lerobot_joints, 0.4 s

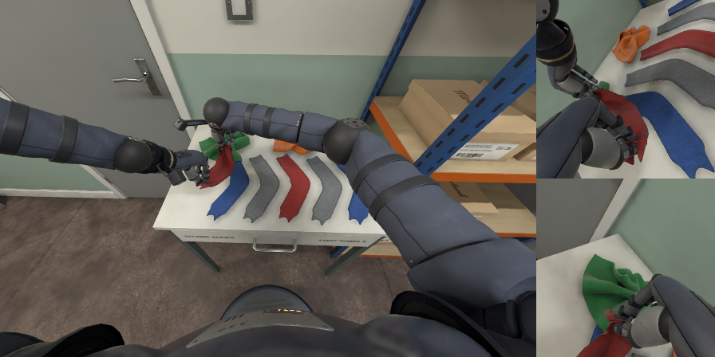R joints 83 -2 -88 64 -130 69 -119, 641 119 902, 1 0 -100, 98 20 1, 0, tips 16 37 125, 22 50 126, 7 49 126, -12 47 121, -28 49 109. L joints -45 145 20 123 34 -12 88, 485 166 903, 3 -2 -100, -79 62 -3, 0, tips 15 -37 125, 22 -50 126, 5 -48 126, -12 -47 122, -28 -49 109. Torso joints 643. Base. Head -5 52. Camera 125 -6 1348, 61 -5 -79, -9 -100 0
{"right_j1.pos": 82.8, "right_j2.pos": -2.0, "right_j3.pos": -87.8, "right_j4.pos": 64.4, "right_j5.pos": -130.0, "right_j6.pos": 68.6, "right_j7.pos": -118.5, "right_grip.pos": 0, "right_thumb_x.pos": 15.9, "right_thumb_y.pos": 36.9, "right_thumb_z.pos": 125.0, "right_index_x.pos": 21.6, "right_index_y.pos": 50.1, "right_index_z.pos": 125.6, "right_middle_x.pos": 6.9, "right_middle_y.pos": 49.3, "right_middle_z.pos": 126.3, "right_ring_x.pos": -12.5, "right_ring_y.pos": 46.8, "right_ring_z.pos": 121.2, "right_little_x.pos": -27.6, "right_little_y.pos": 49.3, "right_little_z.pos": 109.1, "left_j1.pos": -44.8, "left_j2.pos": 145.2, "left_j3.pos": 19.9, "left_j4.pos": 123.0, "left_j5.pos": 33.7, "left_j6.pos": -12.0, "left_j7.pos": 88.4, "left_grip.pos": 0, "left_thumb_x.pos": 15.3, "left_thumb_y.pos": -37.1, "left_thumb_z.pos": 125.0, "left_index_x.pos": 21.9, "left_index_y.pos": -50.1, "left_index_z.pos": 125.6, "left_middle_x.pos": 5.2, "left_middle_y.pos": -48.2, "left_middle_z.pos": 125.8, "left_ring_x.pos": -12.4, "left_ring_y.pos": -46.5, "left_ring_z.pos": 122.0, "left_little_x.pos": -27.5, "left_little_y.pos": -48.9, "left_little_z.pos": 109.0, "t1.pos": 643.2, "forward.pos": 0.0, "left.pos": 0.0, "turn_left.pos": 0.0, "pan.pos": -5.0, "tilt.pos": 52.0}

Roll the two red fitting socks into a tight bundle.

{"right_j1.pos": 82.8, "right_j2.pos": -2.0, "right_j3.pos": -87.8, "right_j4.pos": 64.4, "right_j5.pos": -130.0, "right_j6.pos": 68.6, "right_j7.pos": -118.5, "right_grip.pos": 0, "right_thumb_x.pos": 19.9, "right_thumb_y.pos": 75.6, "right_thumb_z.pos": 104.5, "right_index_x.pos": 18.4, "right_index_y.pos": 27.5, "right_index_z.pos": 114.7, "right_middle_x.pos": 4.8, "right_middle_y.pos": 36.9, "right_middle_z.pos": 119.2, "right_ring_x.pos": -12.4, "right_ring_y.pos": 47.1, "right_ring_z.pos": 121.6, "right_little_x.pos": -27.7, "right_little_y.pos": 49.7, "right_little_z.pos": 109.0, "left_j1.pos": -44.8, "left_j2.pos": 145.2, "left_j3.pos": 19.8, "left_j4.pos": 123.0, "left_j5.pos": 33.8, "left_j6.pos": -12.0, "left_j7.pos": 88.5, "left_grip.pos": 0, "left_thumb_x.pos": 19.8, "left_thumb_y.pos": -75.8, "left_thumb_z.pos": 104.6, "left_index_x.pos": 18.8, "left_index_y.pos": -28.6, "left_index_z.pos": 114.3, "left_middle_x.pos": 4.9, "left_middle_y.pos": -36.8, "left_middle_z.pos": 119.4, "left_ring_x.pos": -12.4, "left_ring_y.pos": -46.5, "left_ring_z.pos": 122.0, "left_little_x.pos": -27.5, "left_little_y.pos": -49.1, "left_little_z.pos": 109.1, "t1.pos": 643.2, "forward.pos": 0.0, "left.pos": 0.0, "turn_left.pos": -1.5, "pan.pos": -4.9, "tilt.pos": 52.0}
